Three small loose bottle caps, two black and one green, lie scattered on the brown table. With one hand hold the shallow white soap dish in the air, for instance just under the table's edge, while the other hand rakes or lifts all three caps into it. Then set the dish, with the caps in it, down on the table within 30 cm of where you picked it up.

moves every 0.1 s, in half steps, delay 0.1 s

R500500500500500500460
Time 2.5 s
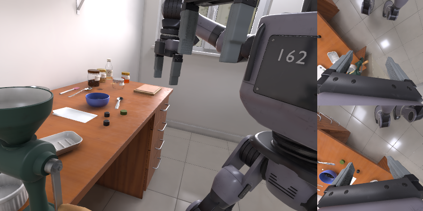C520 R510532397500600500548500412094e534474466 L522504324500600500549500413094e573465276

R499514508500498502460
R498534522500496504460
R496546530502494504500
R494548531502494504460
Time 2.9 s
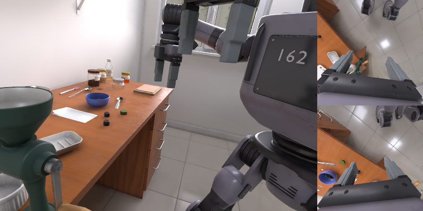C520 R510537400498600500550501413062e534480468 L522504324500600500549500413094e573465276

R494548527502494506465e503658510
R492552525502492506500e512648497
R482566526505490508500e528598502
R470578521505488512500e530554504
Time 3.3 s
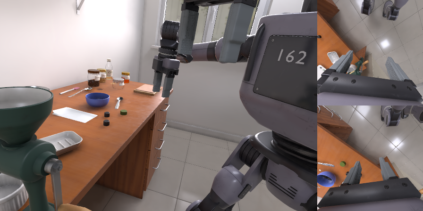C520 R508548406495600501554504416037e536510470 L522504324500600500549500413094e573465276

R460566503505488512500e504502502
R455546488505490510500e475474492
R454534480505492510500e471498484
R451526470503492508500e469550462
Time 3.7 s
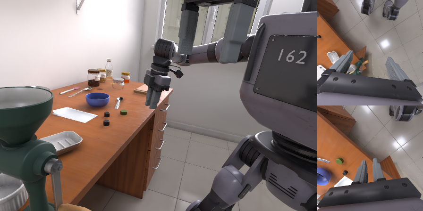C520 R500562406487599505561512421019e537514470 L522504324500600500549500413094e573465276

R444520454501492508500e463572445
R439514445503492508500e457562435
R435508435503490510500e454556421
R430504427503490510500
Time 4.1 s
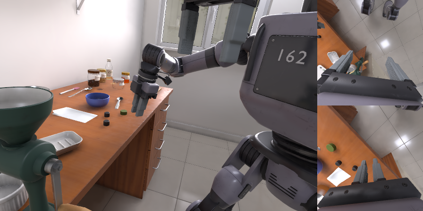C520 R487566396481598505565517426019e528526459 L522504324500600500549500413094e573465276

R430502425503490510500
R428502426503490510500
R430504427503492510500
R430504425503492510500e469508418
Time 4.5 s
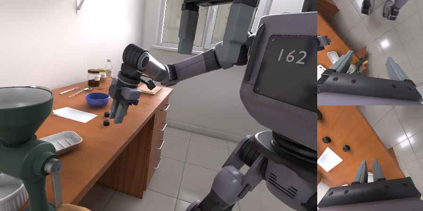C520 R472567379475597506569523431019e518534439 L522504324500600500549500413094e573465276

R428504426503492508500e471502414
R428506426501492508500e472486420
R430506425501490510500e466460432
R434506431503490510500e465442441
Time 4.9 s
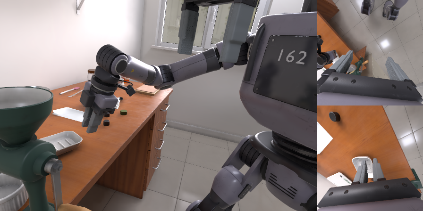C520 R456569363469595507572528437019e511533420 L522504324500600500549500413094e573465277

R448504448500494506500e472444454
R463502467498498504500e483458469
R481502487e493480489
hold
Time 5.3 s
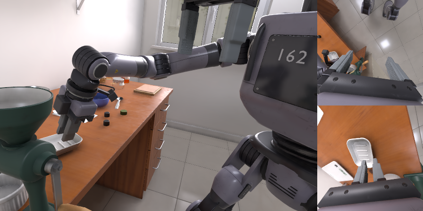C520 R446569352464593507573533441019e505521409 L522504324500600500549500413094e573464276

R500502502
hold
R502506502
R504522504e501500508
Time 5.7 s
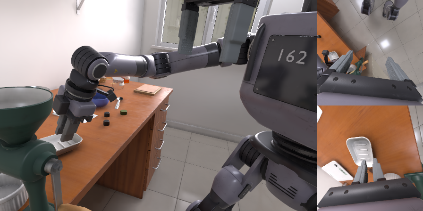C520 R446569352464593507573533440019e504521409 L522504324500600500549500413094e573465276

R506536506e501502510
R500542506500502500500e502506504
R492542505
R490536503
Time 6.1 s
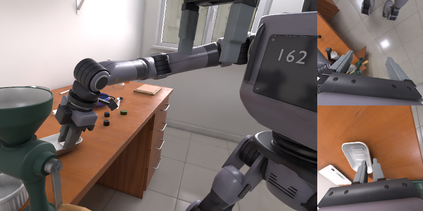C520 R446577354464593507573533440019e505522410 L522504324500600500549500413094e573465276

R490528501
R494514500
hold
hold
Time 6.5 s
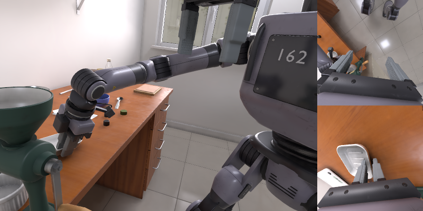C520 R445582354464593507573533440019e505523409 L522504324500600500549500413094e573464276

R500500500500500500481
hold
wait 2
R500500500
hold
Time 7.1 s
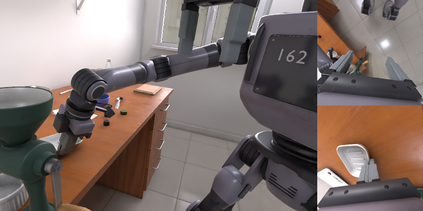C520 R445582354464593507573532440003e505523409 L522504324500600500549500413094e573464276

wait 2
R500490502500514500500
R500478504500530500500
R502468504500544502500
R507466507500552502500
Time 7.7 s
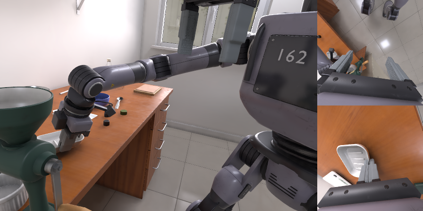C520 R445579355466593512563532429003e505522407 L522504324500600500549500413094e573464276

R511470511500556500500
R515472513500556500500
R519478515500554500500
R523480516500554500500
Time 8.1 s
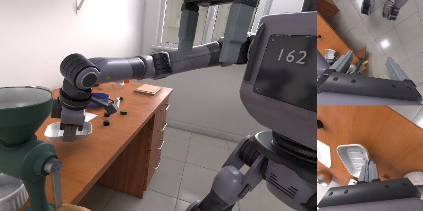C520 R448573357474593525527532409003e504520402 L522504324500600500549500413094e573464276

R528486520500554500500
R532490522500556500500
R534494523500556500500
R536496523502554500500e499498510
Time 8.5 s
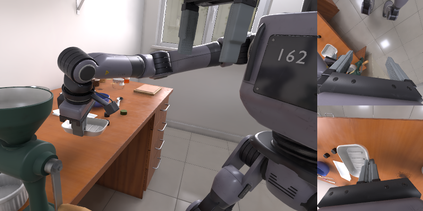C520 R454570361487593534487532406003e504519400 L522504324500600500549500413094e573464276

R538498523502554498500e493482517
R536496521500556498500e492476521
R535496517500556500500e491474519
R537496513500556500500e494476521 L500504502500498500460
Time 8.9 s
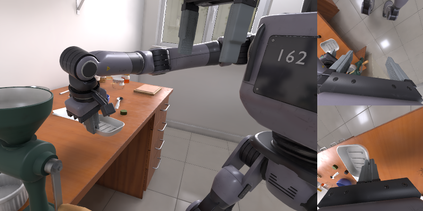C520 R462570366502593536450532420003e503517404 L522504324500600500549500413094e573465276

R537496509500556500500e493476519 L495524512502492504460
R537498505500556498500e495476518 L488550523507482507460
R536498499500556498500e495472516 L481574534509474509500
R536496495500556498500e495474514 L477588542511468513460
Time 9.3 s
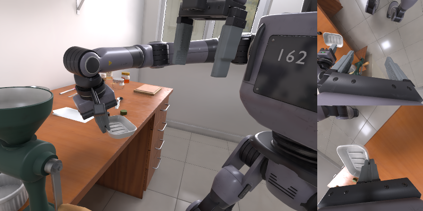C520 R470569367517593532421532448003e502511408 L520512328497600503558504418073e572467276

R534496493500556500500e497486516 L478596546511466513461
R535496487500556500500 L475596544513464513500
R535498483500554500500 L475594544513464515500
R532498479500554498500 L475594544511466515500
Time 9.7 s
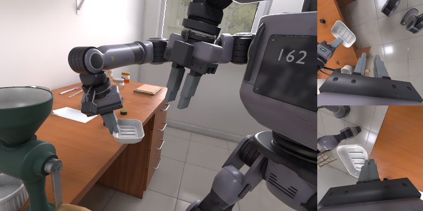C520 R478568365529593522406532487003e501508412 L514533338485599509576517438019e568475277

R532496475500556498500 L475592544511466513500
R530496474500554500500 L475588542511466513500
R524498478500542500500 L480570532509472511500
R515498485500528498500 L488548521507482509500
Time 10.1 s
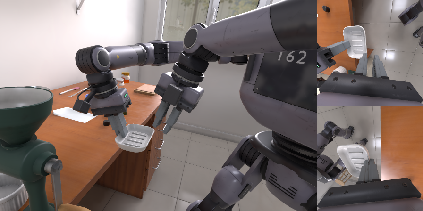C520 R485568359535593508409532525003e502510416 L509553347473596511587529460019e565485282

R507498491500514498500 L493524511504492506500
L498508504
hold
hold
Le500510496
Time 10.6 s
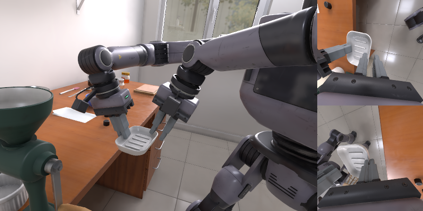C520 R486568358536593505412533533003e502511417 L508558349470595512588533466019e564488285

Le499530490
L500500500e497542492
Le498546494
Re500498500 L496506500500498500500e500548498
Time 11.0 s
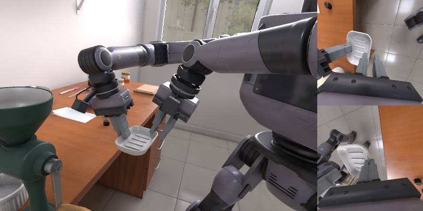C520 R486568358536593505412533533003e502511417 L508558349470595512588533466019e563493283

L488524505498494500500e499544512
L483538507498494498500
L483540507
L488532505
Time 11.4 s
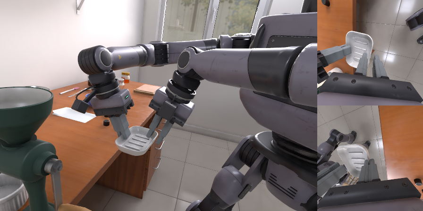C520 R486568358536593505411533533003e502511417 L506562350470595510589531468019e563503286

L496516502500500502500
hold
hold
L500498500500500500481
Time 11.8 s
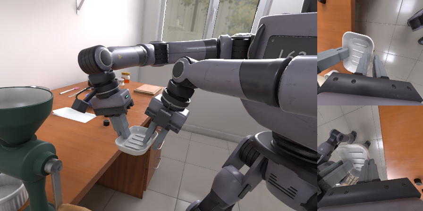C520 R486568358536593505411533533003e502511417 L504567351470595510590532469019e563505288

hold
L500500500
hold
hold
hold
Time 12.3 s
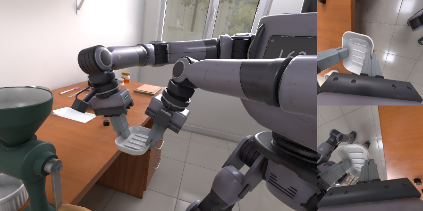C520 R486568358536593505411532533003e502511417 L504567351470595510590532468003e563505288

R502500500500500500514
hold
hold
hold
hold
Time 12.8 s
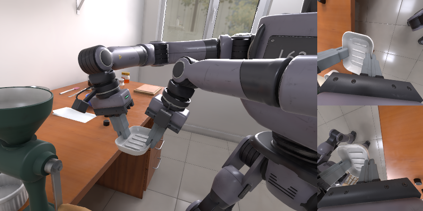C520 R486568358536593505411532533011e502511417 L504567351470595510590531468003e563505288

hold
R496490500
R488470499
R478456506496502506500
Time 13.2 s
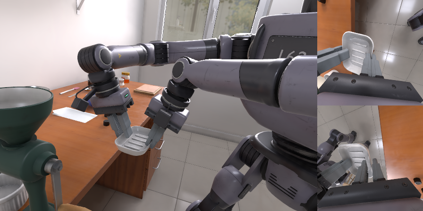C520 R486566358536593505411532533017e502511417 L504567351470595510590531469003e563505288

R468462527491502515500
R460480551486504521531
R462506571484504521500
R465524585485504519500
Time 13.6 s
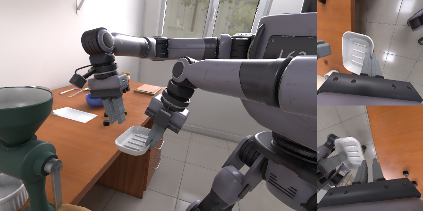C520 R478560366524597497409524533017e503507425 L504567351470595510590531469003e563505288

R465528587485504519500
R465528585486504521500
R465528585486504521500
R465528585486502521500
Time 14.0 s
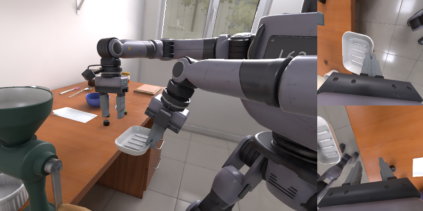C520 R470566385508599486407513534048e511507446 L504567351470595510590531469003e563505288

R465528585486502521500
R468524577487504517500
R475518560489504513500
R485510537493502509500
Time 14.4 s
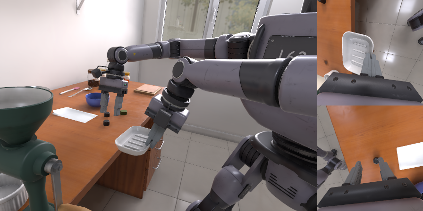C520 R463571404493597476406502535048e522506460 L504567351470595510590531469003e563505288

R493504517
R498500502500500502500
R500500498
hold
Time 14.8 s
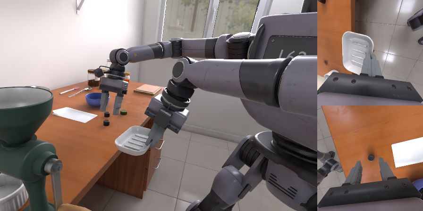C520 R462572407490596474406500535048e524505462 L504567351470595510590531469003e563505288

R498508498
R493528493
R489542489
R491544489
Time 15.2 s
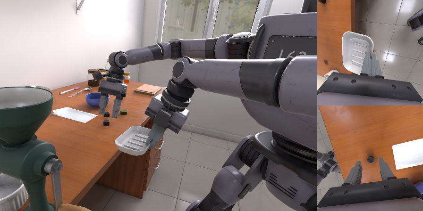C520 R461576406490596474406500535048e523506461 L504567351470595510590531469003e563505288

R495534492
R500518496
Re498496498
hold
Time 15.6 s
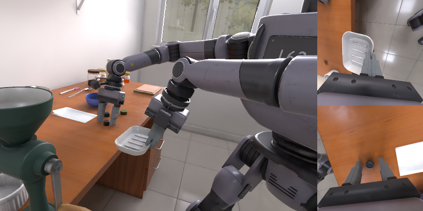C520 R460583405490596474406500535048e521509459 L504567351470595510590531469003e563505288

R500498500500500500460
R500500500500500500460
R500498500500500500460
hold
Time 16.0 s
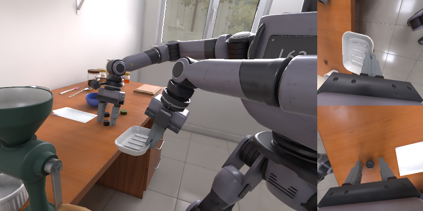C520 R460582405490596474406500535044e521508459 L504567351470595510590531469003e563505288

R500500500500500500472
R500500500
R502490498500500498500
R505464492498500494500
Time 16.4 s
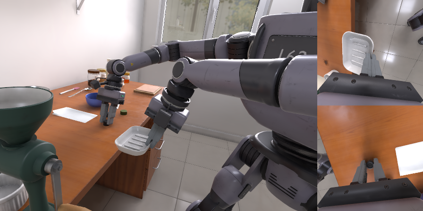C520 R460582405491596475406500535023e521508459 L504567351470595510590531469003e563505288

R512444479495500488500
R528440452495500484500
R540442427495500484500
R547456414497500484500
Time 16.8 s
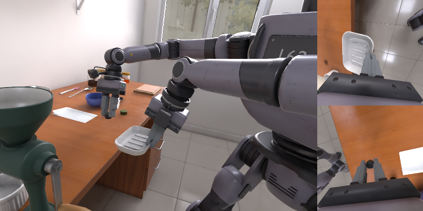C520 R464570396499596471407510535023e520507458 L504567351470595510590531469003e563505288

R549464410495500484500
R549466408495498484500e471502460
R551466406495498482500e468498454
R549466408495500484500
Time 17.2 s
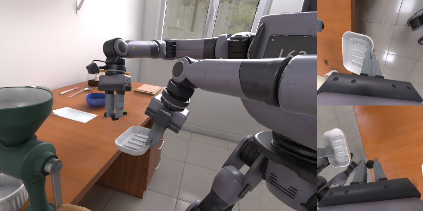C520 R474562376510594467409522534023e515507451 L504567351470595510590531469003e563505288

R549468408495500484500
R549470406495500484500
R545486414495500486500
R539518435495500486500
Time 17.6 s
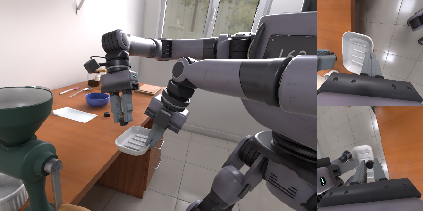C520 R485555355521591464412534534023e508508440 L504567351470595510590531469003e563505288

R531540455495500488500
R518542474
R511532485498500498500
hold
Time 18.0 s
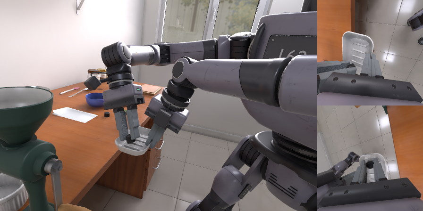C520 R491563346527588461415541532023e506512433 L504567351470595510590531469003e563505288

R500504498
hold
R500500500
R500500502500500500510
R500500500500500500507
hold
